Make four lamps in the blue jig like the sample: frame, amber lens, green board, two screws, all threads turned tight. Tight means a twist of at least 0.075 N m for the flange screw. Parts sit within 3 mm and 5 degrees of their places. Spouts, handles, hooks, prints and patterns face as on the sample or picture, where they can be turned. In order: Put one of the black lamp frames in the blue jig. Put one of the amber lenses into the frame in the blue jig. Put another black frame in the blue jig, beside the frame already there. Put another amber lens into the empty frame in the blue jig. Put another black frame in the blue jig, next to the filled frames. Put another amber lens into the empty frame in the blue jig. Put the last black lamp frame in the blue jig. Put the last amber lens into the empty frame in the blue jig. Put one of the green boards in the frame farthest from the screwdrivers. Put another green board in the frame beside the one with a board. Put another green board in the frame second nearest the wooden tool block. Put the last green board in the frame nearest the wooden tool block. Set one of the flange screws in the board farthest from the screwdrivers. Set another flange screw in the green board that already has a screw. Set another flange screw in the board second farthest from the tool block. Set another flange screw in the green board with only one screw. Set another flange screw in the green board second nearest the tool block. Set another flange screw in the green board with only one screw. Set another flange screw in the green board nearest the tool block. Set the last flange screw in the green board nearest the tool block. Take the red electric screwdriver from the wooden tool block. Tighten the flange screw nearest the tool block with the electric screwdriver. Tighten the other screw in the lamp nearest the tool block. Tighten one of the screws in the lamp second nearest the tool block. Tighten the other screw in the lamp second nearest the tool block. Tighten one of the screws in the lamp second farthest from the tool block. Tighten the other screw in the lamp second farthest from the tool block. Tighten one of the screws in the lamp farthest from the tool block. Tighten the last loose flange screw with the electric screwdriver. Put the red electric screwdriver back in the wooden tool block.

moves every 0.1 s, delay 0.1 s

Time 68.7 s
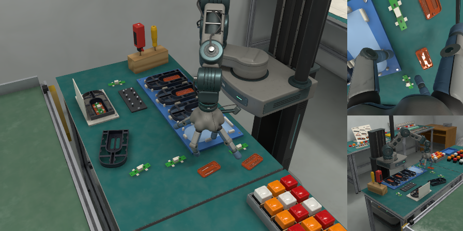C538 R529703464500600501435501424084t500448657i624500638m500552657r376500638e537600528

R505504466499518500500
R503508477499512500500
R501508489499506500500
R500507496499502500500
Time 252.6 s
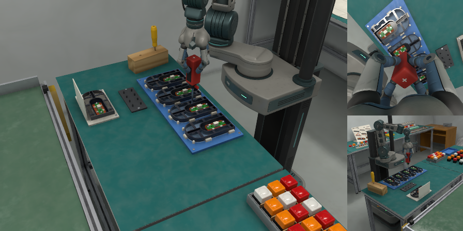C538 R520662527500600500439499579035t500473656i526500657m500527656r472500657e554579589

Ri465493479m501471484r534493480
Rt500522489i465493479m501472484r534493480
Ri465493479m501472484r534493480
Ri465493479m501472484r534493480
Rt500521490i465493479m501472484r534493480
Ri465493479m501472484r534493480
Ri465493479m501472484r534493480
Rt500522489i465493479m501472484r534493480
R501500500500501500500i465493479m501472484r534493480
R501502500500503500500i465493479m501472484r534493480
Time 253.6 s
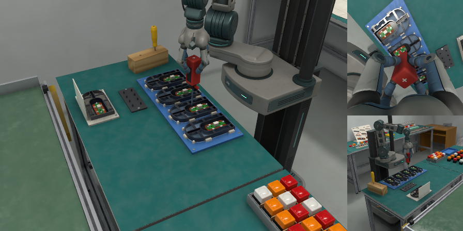C538 R520662527500600500439500579035t500473656i526500657m500527656r472500657e554579589

R501504499500504500500t500521490i465493479m501472484r534493480
R500506500500504500500i465493479m501472484r534493480
R500506500i465493479m501472484r534493480
R500505500500502500500t500522489i465493479m501472484r534493480
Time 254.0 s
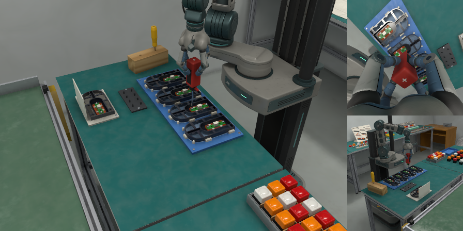C538 R520664527500600500443500582035t500473656i526500657m500527656r472500657e554579588

R501504500i465493479m501472484r534493480
R500503500500501500500t500521490i465493479m501472484r534493480
Rt500520491i466492480m501472484r534493480
Ri466492480m501472485r534493480
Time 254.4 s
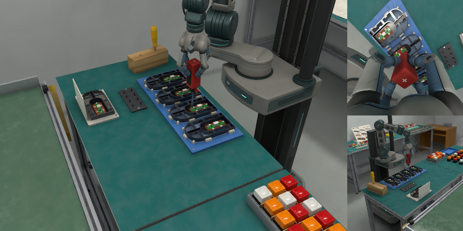C538 R521665527500600500445500583035t500473656i526500657m500527656r472500657e554579588

R500503501500501500500i466492480m501472485r534493481
Rt500521490i465493479m501472484r534493480
Ri465492479m501472484r534492480
R500503500i466492479m501472484r534492480
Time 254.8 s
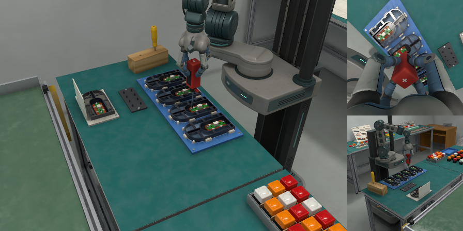C538 R521666527500600500446500584035t500473656i526500657m500527656r472500657e554579588

R500503500501501500500i466492480m501472484r534492480
Ri466492480m501472484r534492480
R500503500500501500500i466492480m501472484r534492480
Ri466492480m501472484r534492480
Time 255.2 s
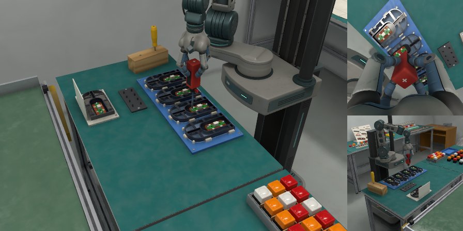C538 R521666527500600500446500584035t500473656i526500657m500527656r472500657e554579588

R500503501i466492480m501472484r534492480
Ri466492480m501472484r534492480
Ri466492480m501472484r534492480
R500503501500501500500i466492480m501472485r534492480
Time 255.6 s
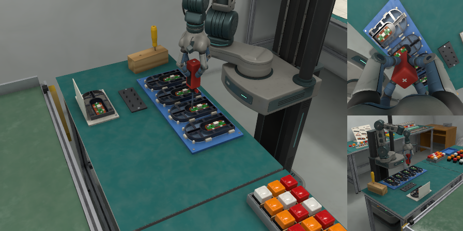C538 R521666527499600500447500585035t500473656i526500657m500527656r472500657e554579588

Rt500520491i466492480m501472485r534492480
Ri466492480m501472485r534492480
R500503500501501500500t500521490i466492480m501472485r534492480
Ri466492480m501472485r534492480
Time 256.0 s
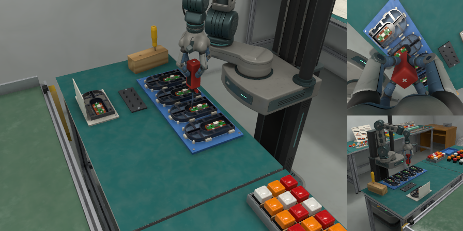C538 R521666527499600499448500585035t500473656i526500657m500527656r472500657e554579588

Ri466492480m501472485r534492480
Rt500520491i466492480m501472485r534492480
R500503501500501499500i466492480m501472485r534492480
Rt500521490i466492480m501472485r534492480
